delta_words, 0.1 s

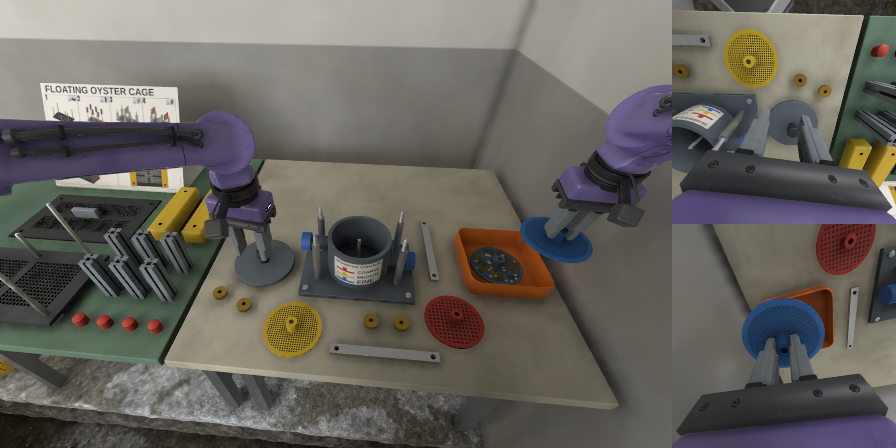R 402 369 389, 2 99 14, -99 0 16, 19. L -152 405 375, 0 100 0, -97 0 25, 40. Base. Camera 556, 0 68 74, 100 0 0

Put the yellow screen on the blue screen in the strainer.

R left 31 up 4 away 5 close 19 L right 11 down 16 near 13 B500500500
